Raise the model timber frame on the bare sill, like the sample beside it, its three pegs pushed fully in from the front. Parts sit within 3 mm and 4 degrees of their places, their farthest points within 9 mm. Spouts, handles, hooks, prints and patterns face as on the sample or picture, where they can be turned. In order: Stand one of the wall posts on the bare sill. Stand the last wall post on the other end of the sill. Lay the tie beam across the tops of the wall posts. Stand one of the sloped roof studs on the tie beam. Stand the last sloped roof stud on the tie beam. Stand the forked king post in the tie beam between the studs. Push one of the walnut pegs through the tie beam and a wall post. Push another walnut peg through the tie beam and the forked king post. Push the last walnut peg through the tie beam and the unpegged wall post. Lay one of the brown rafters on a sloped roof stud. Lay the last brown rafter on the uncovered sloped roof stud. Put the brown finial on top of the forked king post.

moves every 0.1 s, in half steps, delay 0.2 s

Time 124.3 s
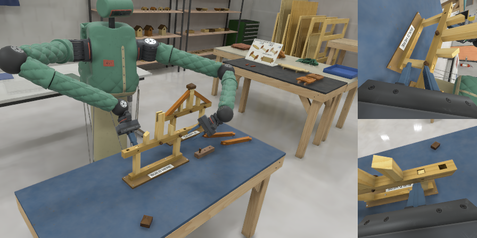C526 R461685541546573449426499433000e329584539 L531682573423563494441431542031e587625701

L554532551454526503500
L549530547455524501500
L547534546453524500500
L545536546453524500500
L542542542454524499500
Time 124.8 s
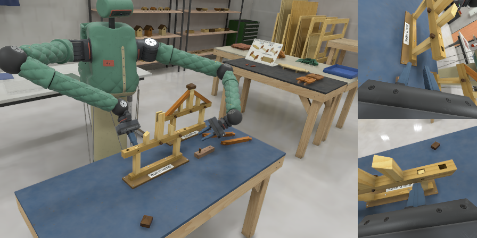C526 R461685541546573449426499433000e329584539 L544690585419558488455452575031e588628717

L532542535456522497500
L522542527463518497500
L508540520468514499500
L496532511479508499500
L489524507490504499500
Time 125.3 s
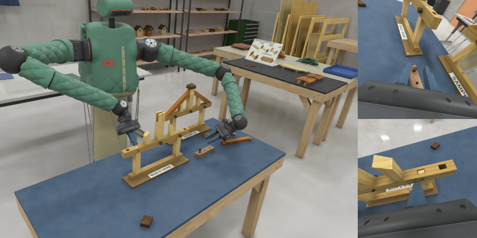C526 R461685541546573449426499433000e329584539 L556702596416551482474490596031e587633726

L489512502496502499500
hold
L496498501
hold
hold
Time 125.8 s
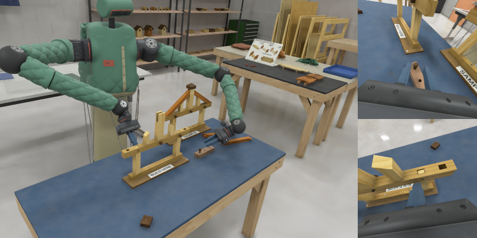C526 R461685541546573449426499433000e329584539 L555708597415550481478500598031e586636726

L492502499
L486508497
L475518493
L467524491e495518471
L467524492
L472520494
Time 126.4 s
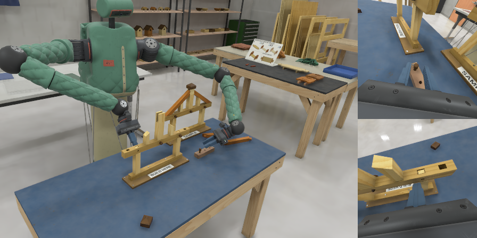C526 R461685541546573449426499433000e329584539 L552710596415550481478500598031e586638725

L480514497
L486506497
hold
hold
L499496502500500500469
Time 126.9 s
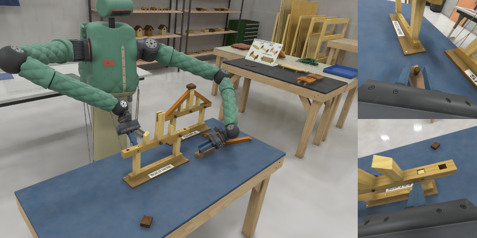C526 R461685541546573449426499433000e329584539 L547715595415550481478500598031e585640723

hold
L497496501
hold
hold
hold
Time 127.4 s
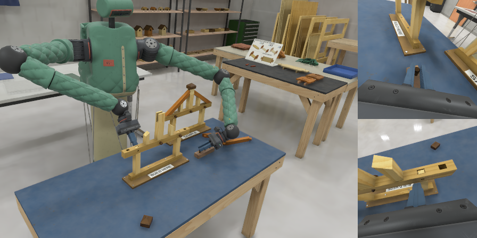C526 R461685541546573449426499433000e329584539 L546716595415550481478500598013e585640723

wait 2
L497488501
L497476501
L496458499502498501500
L495440496504498501500
L488422487510496501500
L478410479521492501500
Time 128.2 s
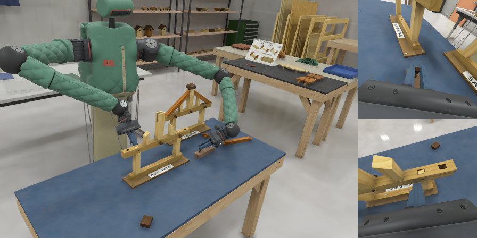C526 R461685541546573449426499433000e329584539 L546712595415550481477499597013e586638724

L471404469527488501500e508472467
L465402462532486501500
L461404454535484502500
L457410453538484501500
L453414447538482501500
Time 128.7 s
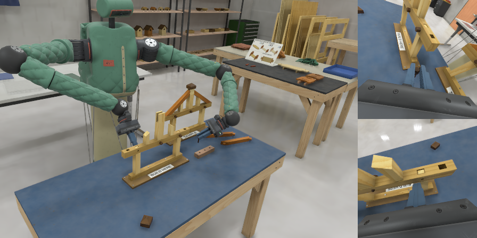C526 R461685541546573449426499433000e329584539 L541689588416552483470481593013e588630721

L450422444539480499500
L446434443539480499500e495480418
L443438438540478499500e492476408
L440448434540478499500
L439456432539478497500
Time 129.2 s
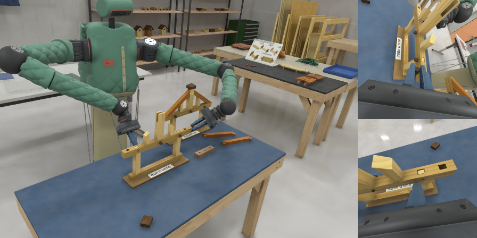C526 R461685541546573449426499433000e329584539 L529669574419557489455452575013e588624706

L438462429540476495500
L438470429540476495500
L438476429539476497500
L438482429540474495500e465476390
L436488429540474495500e461476395
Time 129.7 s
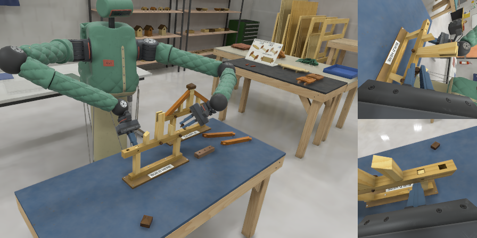C526 R461685541546573449426499433000e329584539 L515660558422562494443432546013e584618683

L436496429539474492500e455476393
L438508429539472492500
L439518432539472492500
L442530435539472492500
L443542438539470491500
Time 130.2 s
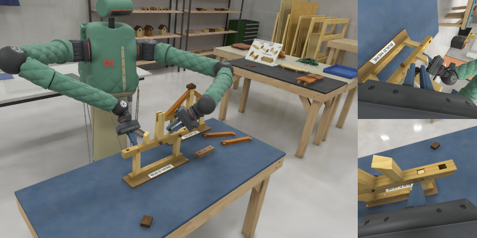C526 R461685541546573449426499433000e329584539 L498658537426567500433426501013e575611658

L448556443537470490500
L448566450536472489500
L452570462531476492500
L454568473526478492500e444522436
L461558490521482495500
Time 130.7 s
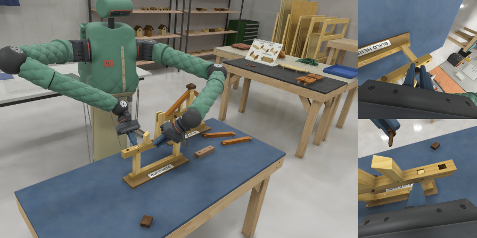C526 R461685541546573449426499433000e329584539 L484671521430571506433438460013e561610637

L466540505512488496500
L474524512508494496500
L483510513
L490502509
hold
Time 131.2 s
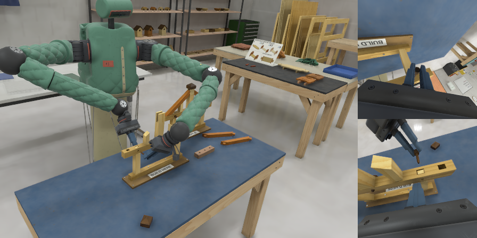C526 R461685541546573449426500433000e329584539 L475684518433573509437449441013e554613630

hold
hold
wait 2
L502496505
hold
hold
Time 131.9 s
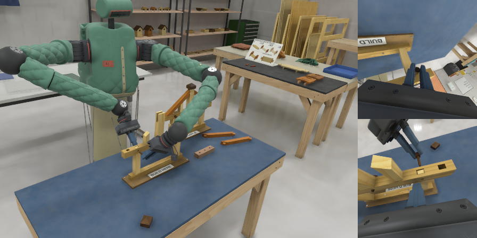C526 R461685541546573449426500433000e329584539 L473686519433574510437450441013e554613630

hold
hold
R502498501500502500500 L496498505500498500500
R504498499 L495498507
R504498499 L495498509
L494496511499500502500
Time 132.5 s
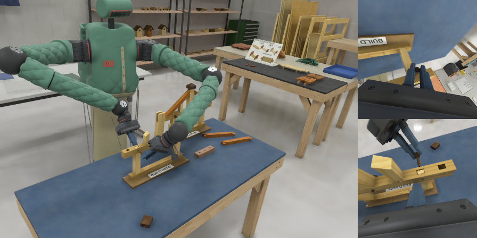C526 R461685541546573449426500433000e329584539 L473686520433574510437450441013e555613630

R503498499 L492496510
R503498497 L492498510
R503498497 L492498510
R503498499 L492498510
R505496498500500500500 L490498511
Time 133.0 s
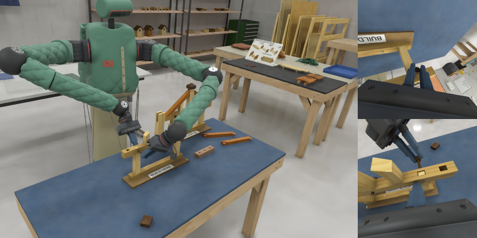C526 R462685540546573449426500433000e330584539 L472686522432573509438449440013e556614631

R506496496 L485498512
R506496494e518500498 L485498514
R507496492 L482500515
R507496492
hold
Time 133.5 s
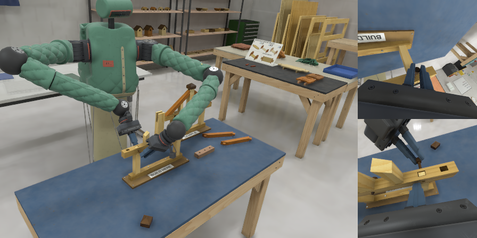C526 R462686540545573449426500433000e331583539 L471686523433573508438449440013e556613632

hold
hold
L488500511
R505496493 L485498514
L484498516
L481498517
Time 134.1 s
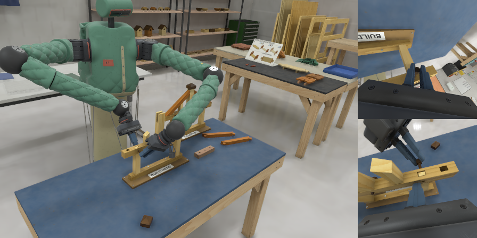C526 R462686540545574450426500433000e331583539 L470686523432573508438449440013e557613632

L481498519
L481498519
L481498519
L483498517
L483498519
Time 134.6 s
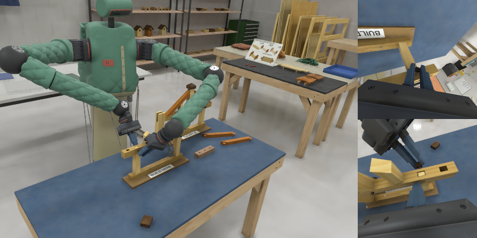C526 R462685540545574450426500433000e331583539 L469685525433574508438449440013e557612633

L483498519
R507496492 L481498517
R508496488 L482500515
R511498487 L481500517
R512498483 L479500518
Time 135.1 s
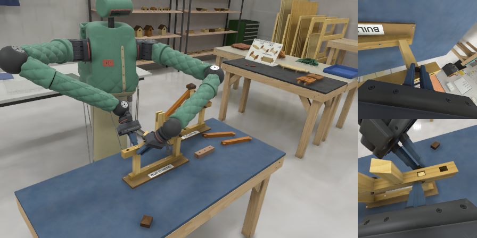C526 R462685540545574450426500433000e331583539 L466685528433574508438449440013e558612634

R499496502500500500500 L499498502500500500500
R499494502498500499500 L499498502504502501500
hold
hold
hold
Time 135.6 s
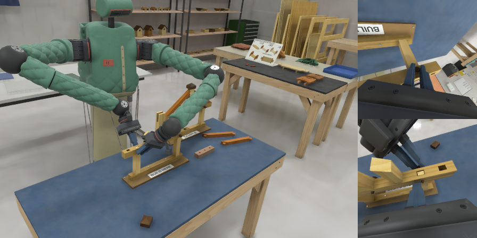C526 R462685540545574450426500433000e331583539 L466685528433574508438450440013e558612634

hold
R501496503499502497500 L499498504
L499498504500500500510
hold
hold
hold
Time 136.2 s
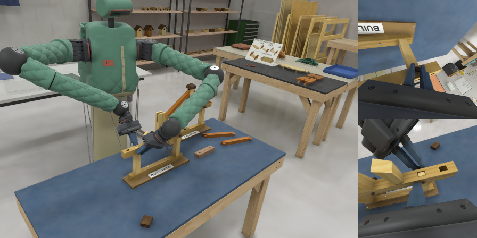C526 R462685540545573449425500434000e331584539 L466685528433573509438450440013e558612634

R499498502 L501496504
R491496507499500502500 L506492502
R482494515501500503500 L512486496
R474486519504502501500e490488503 L525478490
R472474513506506502500 L538474488500498500500
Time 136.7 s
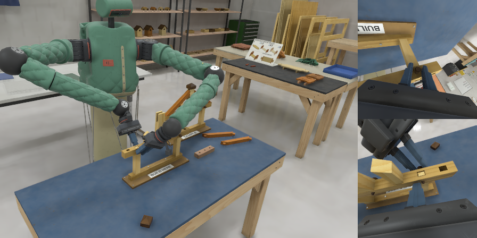C526 R462685540545573449425500434000e330584539 L467685528433573509438450440023e558612634

R479458495508512503500 L551478501503494499500
R489446471512518502540 L562486517505490498518
R500438445514522503540e497456508 L573496539508484496500
R506436424516526503540e510454508 L584504557510480495500
R511442408516528503540e521464505 L588510569512476496500
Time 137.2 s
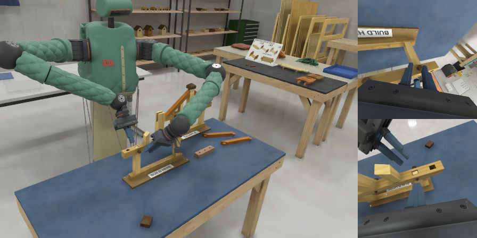C526 R456678540540577450420502440000e325577541 L477681527433574508440452437025e562610638

R513456403516528503533e527482501 L586514575512476496500
R513468392516528503500e535494497 L588518580512476496500
R511480389516528503500e544504494 L586518581512478496500
R512488388513530505500 L586518581512480496500
R512496388511530504500 L587516579510480497500
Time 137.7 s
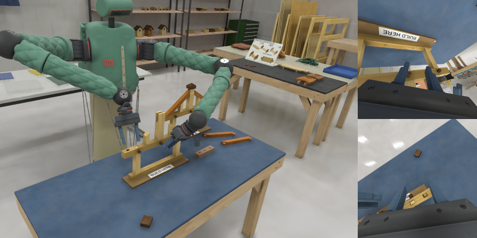C526 R459665516526585454408507461056e328568542 L500684544435576501453461421041e576606659

R511504389511530504500e568534488 L585516579510480497500e528498578
R509514391511530506500e576540489 L584516580510480497500e527498575
R509522395509530505500e584550489 L585514579510480497500e518500576
R509538397509532505500e593562490 L586518581510480497500e522506576
R510550406507530505500e600568493 L585516579510482497500e515506573
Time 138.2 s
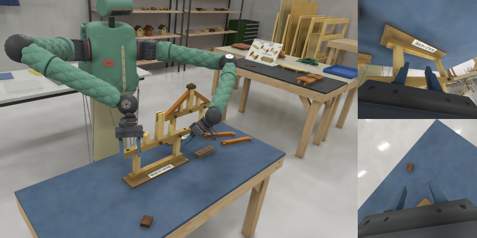C526 R463665486510591460401506488056e341572541 L523689565437578496468469411041e585604684

R505566413506530506500 L585518583509480499500e512508574
R504576427504526506500 L584516580509480499500e509506571
R501580443502522505500 L586516581509480499500e506504566
R497574461499514502500 L585516579509482499500
R496562475499508502500 L586516581509480499500
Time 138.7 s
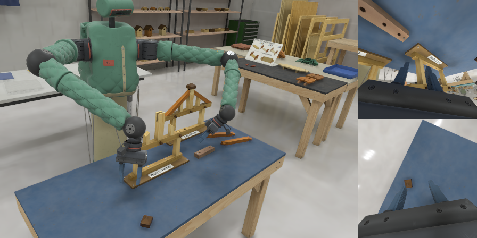C526 R466680462496594466401501515056e361586539 L546695586439579491484477404041e590604709

R496540486 L586516581509480499500
R496526494 L587516584509480499500
R496510499 L585516579509480499500
L587516579509478499500e495504543
L587518579509478499500e495502539
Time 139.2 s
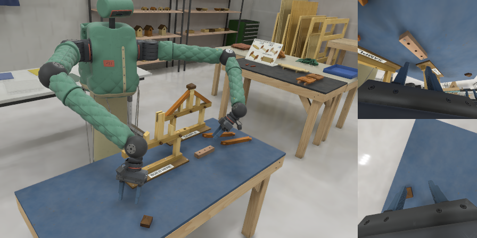C526 R466694455492594467403499522056e369598540 L569700606442580487502485401041e590605731

L584516580508476501500e495502539
L583518578508476501500e494506534
L585518579510474501500
L579518572510476501500
L566522566508478501500
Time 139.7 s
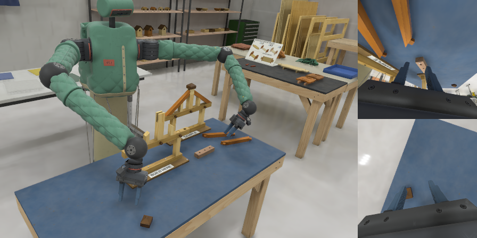C526 R466695455492594467402499522056e370598540 L592705627445581481522492403041e588606748

L552524552506482500500
L535528538506484500500
L517524519
L502518507
L497510503500498500500
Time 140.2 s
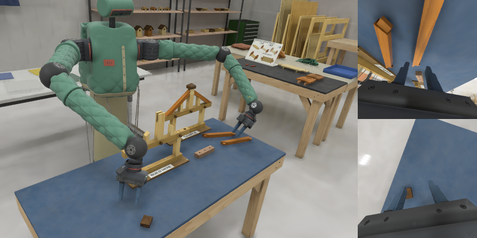C526 R466695455492594467402499522056e370598540 L609712641447582476540499408041e586607755

hold
hold
hold
hold
hold
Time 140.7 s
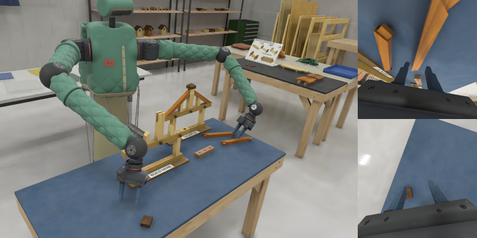C526 R466695455492594467402499522056e370598540 L609715642448582476542500409041e586607755

hold
hold
L496494499
hold
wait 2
L494504500
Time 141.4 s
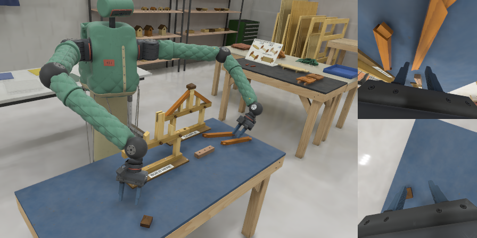C526 R466695455492594467402499522056e370598540 L609715642448582476542500409041e586607755

L492512499
L487526495
L484536492
L484536492500502500500
L487528493
L489520496
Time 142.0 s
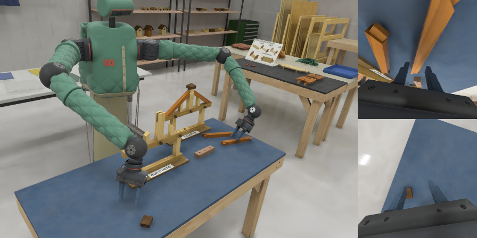C526 R466695455492594467402499522056e370598540 L607721641448582476542500409041e587608752

L492510499
hold
hold
L497496501501500498460
hold
